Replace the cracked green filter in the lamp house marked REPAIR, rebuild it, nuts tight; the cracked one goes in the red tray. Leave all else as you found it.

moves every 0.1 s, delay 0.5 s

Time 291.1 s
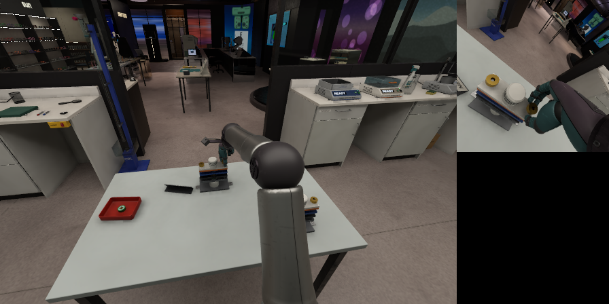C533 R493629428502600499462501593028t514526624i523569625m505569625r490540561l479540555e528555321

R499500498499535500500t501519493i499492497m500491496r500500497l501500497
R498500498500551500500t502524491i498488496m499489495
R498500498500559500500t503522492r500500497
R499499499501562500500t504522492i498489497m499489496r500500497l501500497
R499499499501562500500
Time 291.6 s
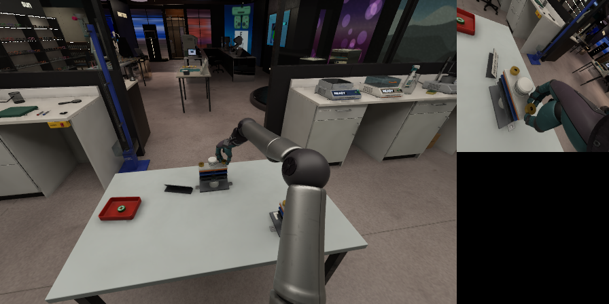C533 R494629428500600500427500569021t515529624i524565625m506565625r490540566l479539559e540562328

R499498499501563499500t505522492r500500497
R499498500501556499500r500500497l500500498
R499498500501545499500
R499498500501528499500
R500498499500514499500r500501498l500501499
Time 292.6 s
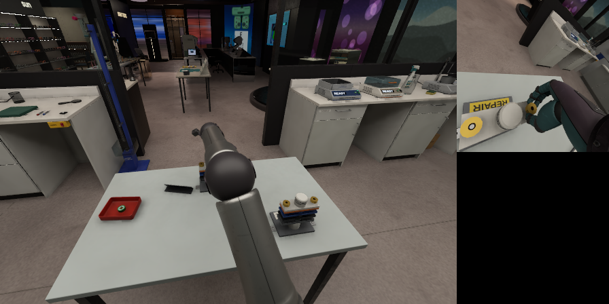C533 R494629428500600500556500583017t514532623i524564625m505564625r491540558l479539553e499559318

R500498499500484500500t500499500i500501500m500501500r501499500l500499501
R501499499500468501500t500497500i500503500m500503500
R501500499500453501500t500496500i500504500m500504500
R502500499500443501500
R503500499500440500500
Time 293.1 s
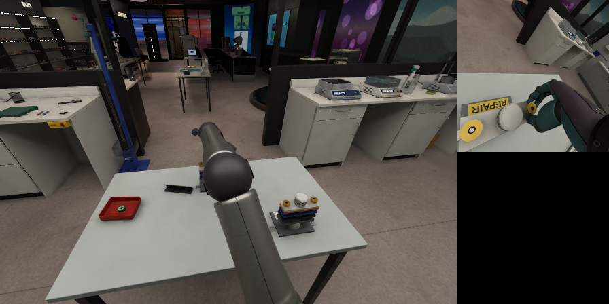C533 R494629428500600500557500582017t514532623i524564625m505564625r490541557l478541551e498559318

R503499500501438500500
R503498500501437501500t500499500r500500501l501500501
R503497500501441502500t501504501i500495500m501495500r499500509l501499507
R504497500501451502500t501503501
R503498500500469502500t501504501i500495500m501495500
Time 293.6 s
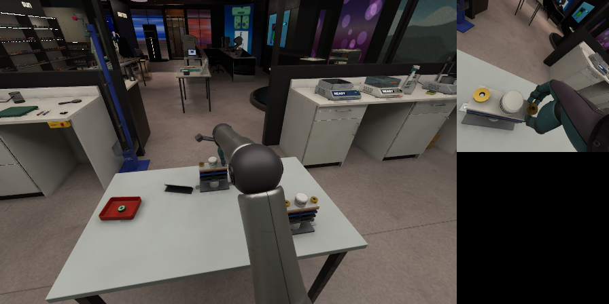C533 R493629428500600499503501600026t514527624i524568625m505568625r491540557l478540552e511554317

R502499499500493501500t500504499i499499500m500499499
R500500499500517501500t501513495i499495498m500495497r500501498l500501498
R500500498500539500500t502522492i498491497m500491496r500500497
R499500498500553500500i499490496m500491496l501500497
R499499498500560500500t503522492i498490496m499490496r500500497l501500497
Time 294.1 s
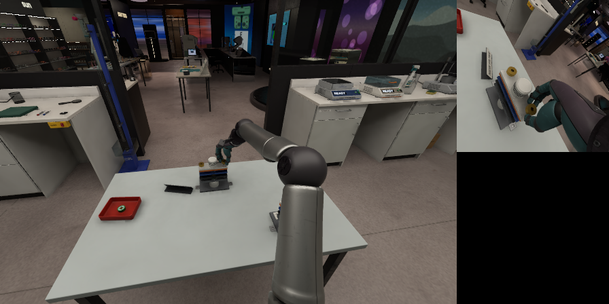C533 R494629428501600500428500569022t515528625i524564625m506565626r490540565l479539559e538561327

R499499499500562500500r500500497
R499498499500563500500i498490497l500500498e428500486
R499498499501562499500m500490496r500500497l500500498
R499498499501554499500
R499498499501541498500t502517494i499491497m500492497l500500498
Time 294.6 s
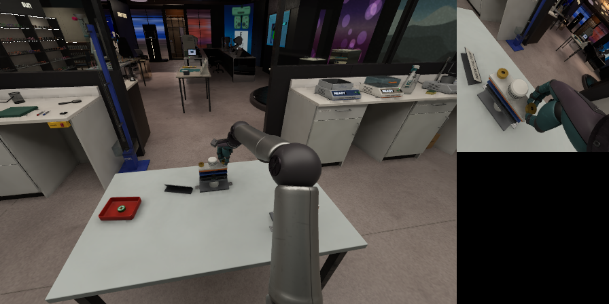C533 R494629428500600499468501595018t514531624i524563624m506564624r490540562l479539556e527554321

R500498499501517499500t501506498i499497499m500497499r500500501l501500500
R500498499500494499500t500499500i500501500m500501500l500500501
R501498499500469500500t500497500i500503500m500503500
R502499499499451500500t500497500i500503500m500503500l500500501
R502500499500442500500
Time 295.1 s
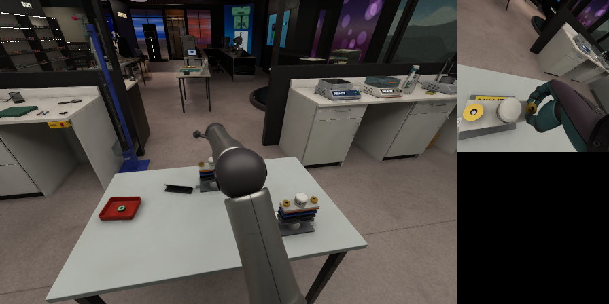C533 R494629428499600500548501588017t514532623i524564625m505564624r490540559l479539553e501557318

R503500499500439500500i500501500
R502499500501438501500t500498500r500500502l500500501
R502498500501437501500l500500502
R503497500501443502500t501503501i500497501m501496501r500500506l500500505
R503497500501453502500t501502501
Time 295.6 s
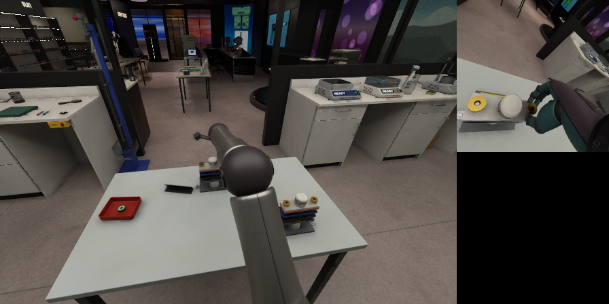C533 R494629428500600499508501600025t514528623i523567625m505568625r490540560l479539554e513553317

Rt501503500i500497500m501496500
R501499499500497501500t501503499
R500500498499522501500t501513496i499494498m500494497r500500498l501500498
R499500498499543500500t502522493i499490497m499490496r500500497
R499500498500556500500t502524492i498488497m499489495l501500497
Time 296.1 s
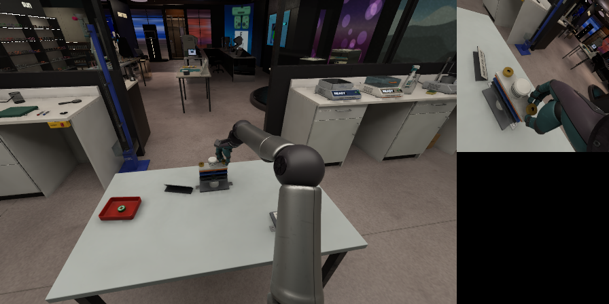C533 R494629428501600500435501576024t514528624i524567625m506566625r491540564l478539558e535559325

R499499499500561500500i498488496m500488495r500500497l501500497
R499499499501562500500t504522492m500488495r500500497
R499499499501563500500l500500498
R499498499501561499500r499500497l500500498
R499498499501551499500e448519503
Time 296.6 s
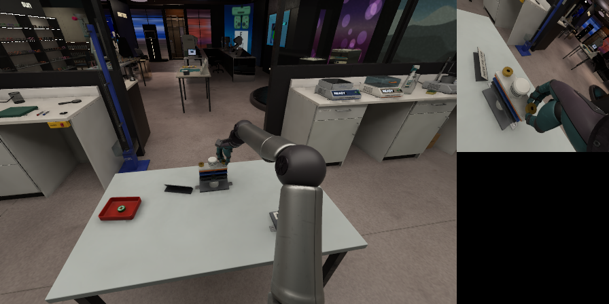C533 R494629428500600499455501589017t514531623i524564625m506564625r491540564l479539557e531556322

R499498499501536498500t503516495i499492498m500491497r500500498
R500498499501512499500t501505499i500498499m500497499r500500501l500500501
R500498499500489499500t500499500i500501500m500501500
R501499499500465500500t500497500i500503500m500503500r500500502
R502500499499449500500t500496500i500504500m500503500
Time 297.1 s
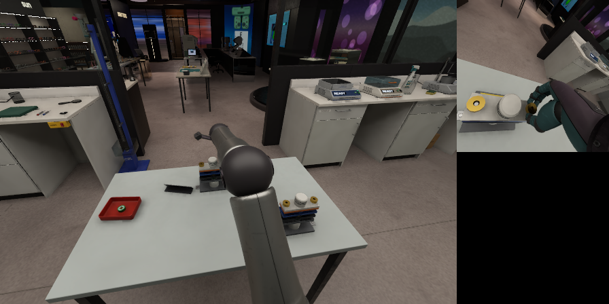C533 R494629428499600499540501592017t513532623i524563625m506564625r490540560l479539554e503556317

R502500499500441500500
R503499499500439500500i500501500m500501499
R502498500501438501500
R502497500501437501500t502501501m500497500r500501504l500500504
R503497501501444502500t502504501i500496501m500496501r500501505l500500505
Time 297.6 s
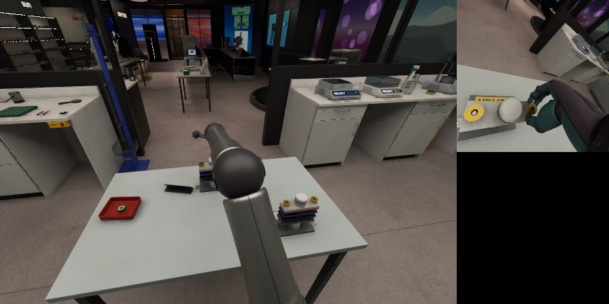C533 R494629428500600499523501597024t513528624i524567625m506568626r490540561l479540555e508554317

R503497500501456502500i500496500
R502498500500479502500i500495500m500496500
R501499499500502501500t501507498i499498499m500497498
R500500498499527500500t501516495i499494498m500493497r500500497l500500498
R499501498499546500500t502522492i498491497m500491496l501500497
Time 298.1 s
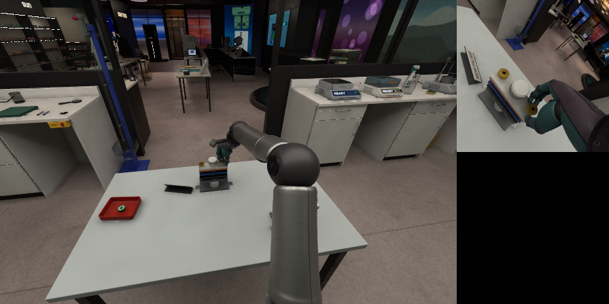C533 R494629428501600500438501578024t514528624i524567625m506566625r491540564l479539558e536559325

R499500498500557500500t502515495i499493498m500493497
R499500498501561500500t503518494i498491497m500491496r500500497l501501497
R499499499501562500500t503522492i498489496m500489495
R499499499501563500500t503523491r499500497l500500498
R499498499501559499500r499500497l500500498e436515498
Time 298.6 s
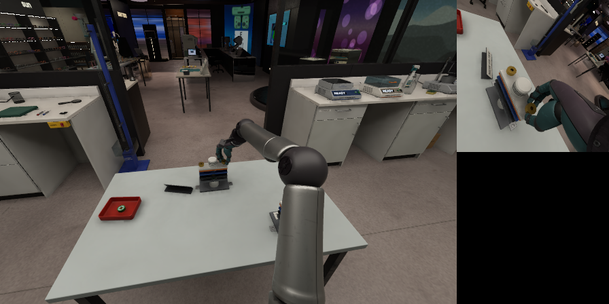C533 R494629428500600499437501577019t515531624i524565625m506564625r490541565l478540559e538561327

R499498500501549499500l500500498
R499498500501535499500t503522492r500501497l500501498
R499498500500520499500
Rt504523492r500501498l500501498
R500498499
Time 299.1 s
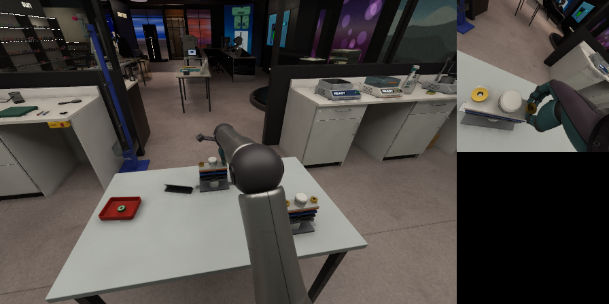C533 R494629428499600499529501596018t514532624i524564625m506564624r490540560l479540555e506555317

R500498499
Rr500501499
R500498499500496500500t502514496i499493499m500493498
R500498499500488500500t500502500i500499500m500499500r500500501
R500498499500475500500t500498500i500502500m500502500r500499501
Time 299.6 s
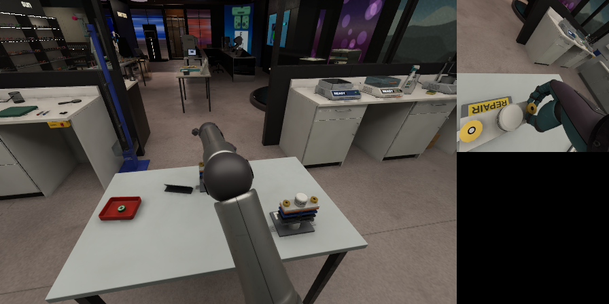C533 R494629428500600500558500582018t514531624i524564625m506564625r490541557l478541552e498559319

R501499499500459500500t500496500i500504500m500504500
R502500499500446501500m500503499
R503500499500440501500t500497500i500502500
R503499499501439501500i500499500
R503499500501438501500t500498500i500499500r500500502l500499503
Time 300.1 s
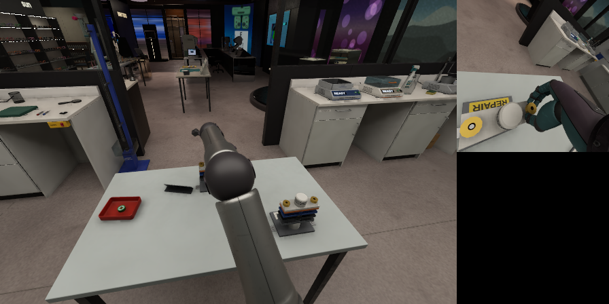C533 R494629428500600500551500586020t515531624i524565625m506565625r490542557l478542551e499558318

R502497500501438501500t500504500i500496500m500497501r500499509l501498508
R503498501501446501500i500496500l501498508
R503498500501460502500i500496500m500496501
R502499499500484502500t501500500i500499500m500498500
R501499499500507501500t501509498i499497499m500497499r500500499l500500499
